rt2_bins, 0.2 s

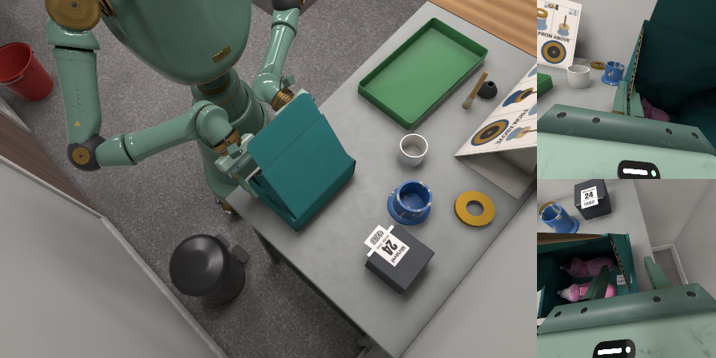R 494 -160 148, 74 5 -67, 8 -100 1, 60. L 484 51 134, 100 6 -4, 6 -100 0, 2. Base. Camera 860 -309 1053, -37 17 -91, 65 75 -13

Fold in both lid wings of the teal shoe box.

0 111 125 143 128 128 129 90 128 128 128 128 128 128 254 128 128 128
